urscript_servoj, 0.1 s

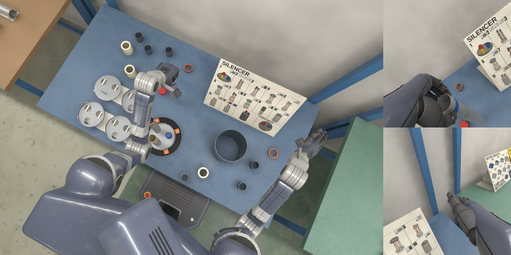R joints 55 24 -43 111 10 -76 65, 545 -321 337, 53 37 -76, 57 -82 0, 28, tips 55 104 74, 26 141 100, 4 154 102, -17 145 97, -40 123 85. L joints 6 26 4 104 5 -93 -7, 525 241 287, 0 -2 -100, -100 -1 0, 28, tips 16 -27 124, 21 -70 125, 4 -69 125, -13 -64 121, -27 -66 109. Torso joints 706. Base. Camera 221 -7 1260, 16 8 -98, 47 -89 1
servoj([0.9626, 0.4273, -0.7436, 1.9390, 0.1829, -1.3271, 1.1358]) # right
rq_move(180) # right
set_thumb([0.055, 0.104, 0.074]) # right
set_index([0.026, 0.141, 0.100]) # right
set_middle([0.004, 0.154, 0.102]) # right
set_ring([-0.017, 0.145, 0.097]) # right
set_little([-0.040, 0.123, 0.085]) # right
servoj([0.0962, 0.4537, 0.0646, 1.8073, 0.0817, -1.6182, -0.1215]) # left
rq_move(181) # left
set_thumb([0.016, -0.027, 0.124]) # left
set_index([0.021, -0.070, 0.125]) # left
set_middle([0.004, -0.069, 0.125]) # left
set_ring([-0.013, -0.064, 0.121]) # left
set_little([-0.027, -0.066, 0.109]) # left
set_torso([0.706])
set_base([0.000, 0.000, 0.0000])

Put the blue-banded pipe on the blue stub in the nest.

servoj([0.9618, 0.4280, -0.7436, 1.9363, 0.1825, -1.3251, 1.1363]) # right
rq_move(179) # right
set_index([0.027, 0.144, 0.096]) # right
set_middle([0.005, 0.153, 0.101]) # right
set_ring([-0.018, 0.145, 0.097]) # right
servoj([0.1047, 0.4395, 0.0692, 1.8547, 0.0894, -1.6583, -0.1306]) # left
rq_move(220) # left
set_thumb([0.017, -0.051, 0.116]) # left
set_index([0.020, -0.053, 0.120]) # left
set_middle([0.004, -0.061, 0.123]) # left
set_base([0.000, 0.000, -0.0001])
